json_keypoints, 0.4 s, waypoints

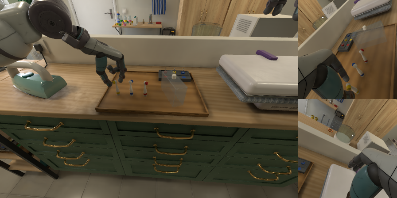R 730 -185 321, 0 0 -100, 100 0 0, 119, tips 21 -14 152, 30 130 154, 6 130 155. L 615 291 86, 0 0 -100, -86 52 0, 14, tips 22 -34 153, 23 -82 155, 9 -55 93. Camera 257 27 342, 73 24 -65, 31 -95 0
{"right": {"points": [730.1, -185.1, 441.0, 660.6, -185.2, 321.0, 799.6, -185.1, 321.0], "thumb": [21.3, -13.5, 151.9], "index": [30.0, 129.6, 153.6], "middle": [5.7, 130.2, 154.5]}, "left": {"points": [614.8, 291.0, 205.9, 600.2, 299.8, 85.9, 629.7, 282.1, 85.9], "thumb": [21.6, -33.6, 153.0], "index": [23.1, -82.2, 154.7], "middle": [8.7, -54.6, 93.0]}}

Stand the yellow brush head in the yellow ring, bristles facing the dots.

{"right": {"points": [730.4, -185.4, 440.6, 660.8, -185.4, 320.6, 799.8, -185.4, 320.5]}, "left": {"points": [615.4, 291.1, 205.1, 602.2, 299.2, 85.0, 629.4, 282.9, 85.1], "thumb": [21.6, -36.6, 153.1], "index": [23.1, -79.2, 154.7], "middle": [8.6, -54.0, 92.2]}}
